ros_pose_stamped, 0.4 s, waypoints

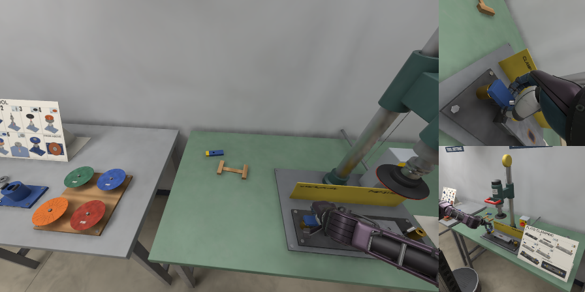R 364 -367 74, -5 -30 -95, 99 -15 -1, 25, tips 13 20 104, 21 58 105, 5 58 105, -9 36 47, -19 35 43. Base. Camera 133 -10 669, 72 -5 -69, -8 -100 0
pose: {position: {x: 0.3636, y: -0.3673, z: 0.0738}, orientation: {x: 0.747, y: 0.646, z: -0.120, w: 0.097}}
gripper: {position: 0.0250}
thumb: {thumb_x: 0.0126, thumb_y: 0.0203, thumb_z: 0.1043}
index: {index_x: 0.0205, index_y: 0.0576, index_z: 0.1050}
middle: {middle_x: 0.0052, middle_y: 0.0581, middle_z: 0.1054}
ring: {ring_x: -0.0089, ring_y: 0.0360, ring_z: 0.0470}
little: {little_x: -0.0185, little_y: 0.0354, little_z: 0.0429}
base: {forward: 0.0000, left: 0.0000, turn_left: 0.000}

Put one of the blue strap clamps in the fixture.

pose: {position: {x: 0.3631, y: -0.3672, z: 0.0680}, orientation: {x: 0.747, y: 0.646, z: -0.120, w: 0.098}}
gripper: {position: 0.0101}
thumb: {thumb_x: 0.0141, thumb_y: 0.0373, thumb_z: 0.0993}
index: {index_x: 0.0186, index_y: 0.0488, index_z: 0.1033}
middle: {middle_x: 0.0053, middle_y: 0.0495, middle_z: 0.1022}
ring: {ring_x: -0.0090, ring_y: 0.0362, ring_z: 0.0466}
little: {little_x: -0.0182, little_y: 0.0354, little_z: 0.0430}
base: {forward: 0.0001, left: 0.0002, turn_left: 0.000}
